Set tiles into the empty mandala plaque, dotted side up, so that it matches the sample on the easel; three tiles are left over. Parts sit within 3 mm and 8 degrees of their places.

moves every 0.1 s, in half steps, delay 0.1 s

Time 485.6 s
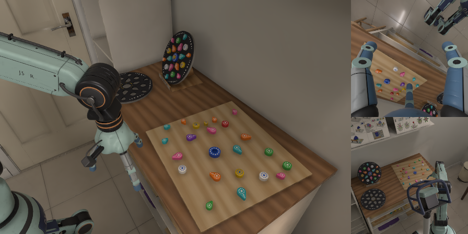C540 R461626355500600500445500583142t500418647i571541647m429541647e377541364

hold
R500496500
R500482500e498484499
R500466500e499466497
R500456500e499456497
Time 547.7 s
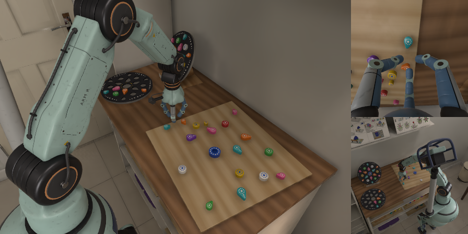C540 R500662441499600501509500600030t500477647i520511647m480511647e465539388

R604498419499522497500
R600500421499522497500
R603502420498524499500
R601502419498524499500
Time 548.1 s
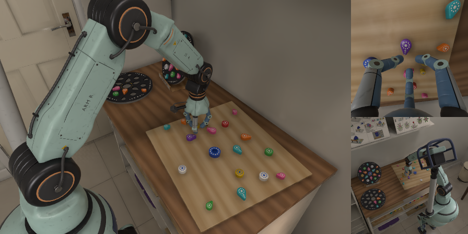C540 R522662423499600500526500596030t500477647i520511647m480511647e474540380

R601500419498522499500
R601500419498522499500
R601500419498524499500
R600500421499522497500
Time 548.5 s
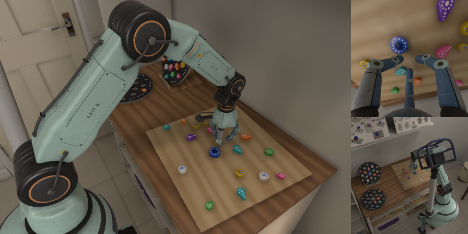C540 R541662407499600500541500591030t500477647i520511647m480511647e482543375

R604500419499522497500
R603500420501522498500
R603500420500524500500
R597500422498522499500
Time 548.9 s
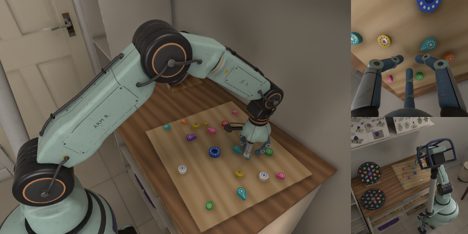C540 R566662388499600501557500582030t500477647i520511647m480511647e496554365

R594502424499520497500
R577506438499518497500
R553514459498512499500
R532518477498508499500
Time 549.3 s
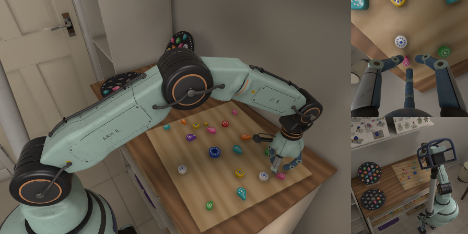C540 R583663374499600500567500574030t500477647i520511647m480511647e505566359

R512516491
R504512498
hold
hold
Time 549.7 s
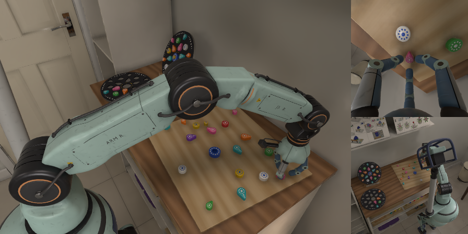C540 R585666373500600500569500573030t500477647i520511647m480511647e506568359

hold
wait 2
R500508500
R500516500
R500518500500498500500
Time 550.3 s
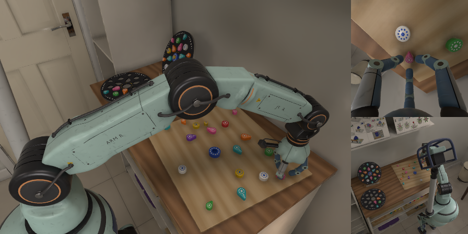C540 R585666373500600500569500573030t500477647i520511647m480511647e506569359

R500516500
R500512500
R500508500t500505500i495497500m505497500
R500504500
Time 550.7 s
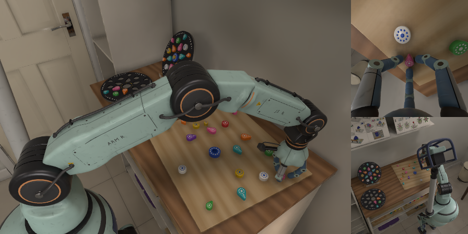C540 R585670373500600500568500573030t500477647i520511647m480511647e507571359

R500502500t500506500i495497500m505497500
Rt500501499i498499499m502499499
Rt500510496i487493494m513493494
Rt500520489i475486483m525486483
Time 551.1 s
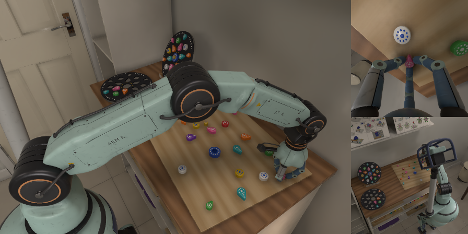C540 R585670373500600500568500573020t500482647i515509647m485509647e507571359

Rt500525486i470483478m530483478
hold
Rt500522487i472484479m528484479
Rm527484480
Ri473484480
hold
R500498500
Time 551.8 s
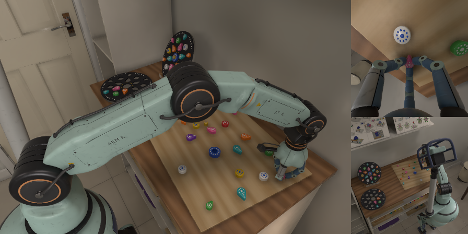C540 R585670373500600500568500573014t500485645i513508646m487508646e507571359

R500496500t500522487i472483479m528484479
R498492499
R498490499
R500484500
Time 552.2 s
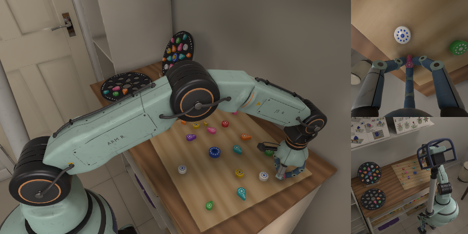C540 R584669373500600500568500573014t500485645i513508646m487508646e507570359

R499480502
R492472507500502500500
R478470518500506500500
R454478536500512500500
